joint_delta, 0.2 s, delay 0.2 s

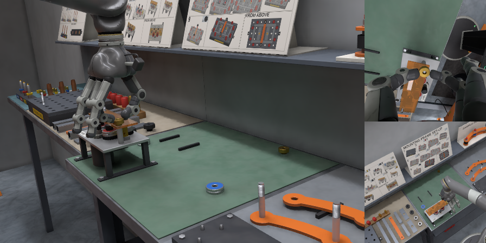R joints -25 8 -33 100 -22 91 152, 515 -38 140, -6 1 -100, -99 15 6, 22, tips 0 -25 158, 30 95 176, 0 20 161, -30 95 177. Torso joints 593. Base. Camera -132 -749 388, 76 60 -27, 60 -80 -9

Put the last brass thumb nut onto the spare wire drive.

R500499500498498503499503t500499500i500520488m500502500r500522487 B500500500
